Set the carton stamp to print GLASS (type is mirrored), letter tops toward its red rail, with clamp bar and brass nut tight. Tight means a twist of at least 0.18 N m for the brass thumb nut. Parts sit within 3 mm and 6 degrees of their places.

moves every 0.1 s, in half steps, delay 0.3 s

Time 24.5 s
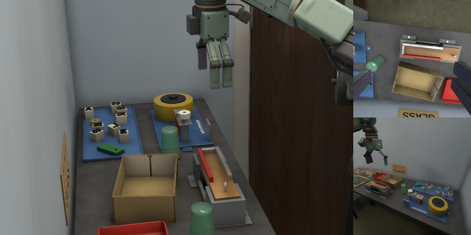C522 R515598543500600500524500403120e577568486

hold
B501497500
B503491500
B506482500
B508473500
B510467500
B511464500
B511465500
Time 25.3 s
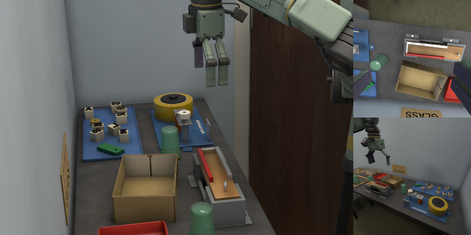C522 R512598548500600500524500403120e575568489

B511468500
B509472500
B506480500
B503489500
hold
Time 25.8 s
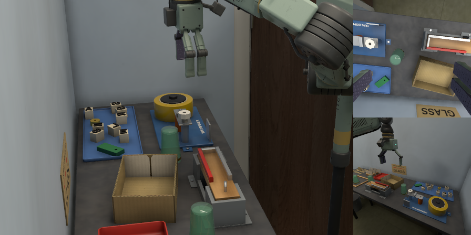C522 R502598564500600500524500403120e565568505

hold
hold
hold
hold
R493504511500492500460
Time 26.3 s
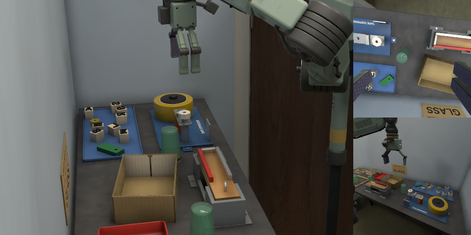C522 R500598568500600500524500403120e562568510

R485510526500482500460
R472520548500466500460e460486521
R459528570500452500460e433494529
R447536590500442500460e406506540
R439540605500436500460e390516551
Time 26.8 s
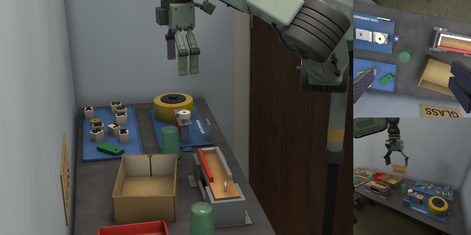C522 R498600572500600500533500406111e561566511

R436544611500436502460e383526560
R436544611500434502466e392522570
R436544611500434502500e401524577
R438542609500436502500e412520584
R436544613502434502500e415530590
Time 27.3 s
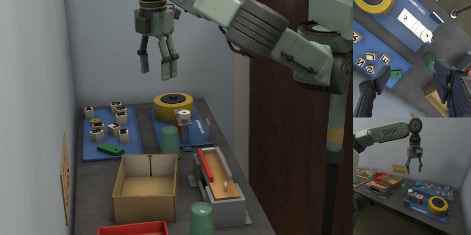C522 R483610598501600499578499438066e536568524

R436546609502434502500e428524594
R439550605500434502500e442516594
R444554596500436502500
R452564581500440502500
R463570559501450504500
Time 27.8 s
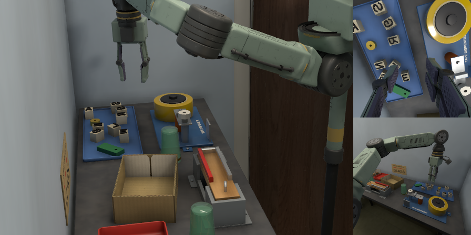C522 R466622627501600500600499493046e512574547

R479566537502466504500
R488556520502482502500
R495540507
R498526502500498502500
R500512500
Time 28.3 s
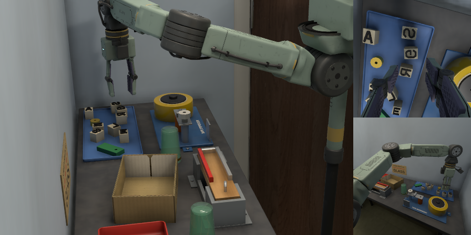C522 R456639644501600500593500537046e502580566

hold
hold
R498512500500502500500
R498524500
R500532500500502500500
